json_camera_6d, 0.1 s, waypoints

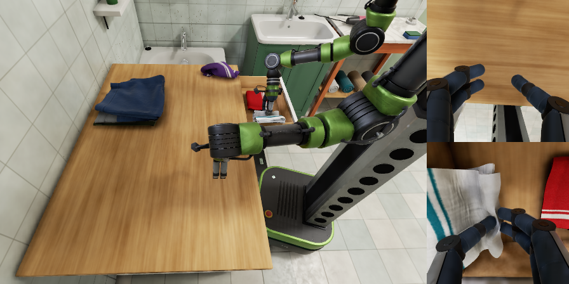R 271 -160 1110, -3 67 74, -3 -74 67, 1, tips 0 -11 145, 12 8 146, -12 8 147. L 18 81 718, -3 62 78, -1 -78 62, 36, tips 0 27 146, 12 -26 147, -12 -26 147. Base. Camera 1564, 3 -62 -78
{"right": {"position": [0.271, -0.160, 1.110], "rotation": [-0.999, 0.000, -0.040, -0.027, -0.744, 0.668], "gripper": 0.001, "thumb": [0.000, -0.011, 0.145], "index": [0.012, 0.008, 0.146], "middle": [-0.012, 0.008, 0.147]}, "left": {"position": [0.018, 0.081, 0.718], "rotation": [-0.999, -0.014, -0.031, -0.009, -0.782, 0.623], "gripper": 0.036, "thumb": [0.000, 0.027, 0.146], "index": [0.012, -0.026, 0.147], "middle": [-0.012, -0.026, 0.147]}, "base": [0.000, 0.000, 0.000]}

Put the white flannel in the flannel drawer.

{"right": {"position": [0.270, -0.165, 1.138], "rotation": [-0.999, 0.002, -0.039, -0.028, -0.740, 0.672], "gripper": 0.000, "thumb": [0.000, 0.012, 0.133], "index": [0.012, -0.010, 0.138], "middle": [-0.012, -0.011, 0.138]}, "left": {"position": [0.017, 0.081, 0.718], "rotation": [-0.999, -0.015, -0.034, -0.009, -0.782, 0.623], "gripper": 0.036, "thumb": [0.000, 0.028, 0.146], "index": [0.012, -0.026, 0.147], "middle": [-0.012, -0.026, 0.147]}, "base": [0.000, 0.000, 0.000]}
